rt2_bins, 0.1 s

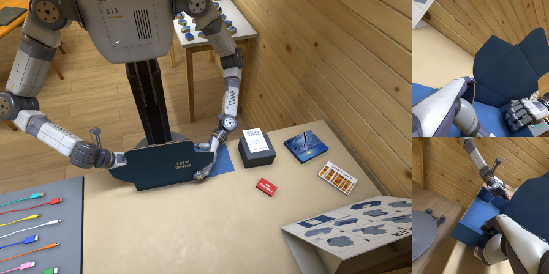R 403 -108 836, -12 7 -99, 10 99 5, 17, tips 16 35 122, 21 67 125, 4 68 124, -12 77 122, -28 68 109. L 444 100 863, 1 -98 -17, -100 -2 5, 96, tips 26 24 116, 21 -119 116, 4 -116 119, -13 -117 115, -28 -110 98. Base. Camera 919 12 1646, -58 18 -80, 28 96 2

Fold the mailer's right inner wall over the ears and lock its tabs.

0 128 127 127 127 129 127 236 128 129 128 128 127 128 128 127 128 128 126 127 128 128 128 128 128 128 128 128 128 0 128 128 128 128 128 128 128 128 128 128 128 128 128 128 128 128 128 128
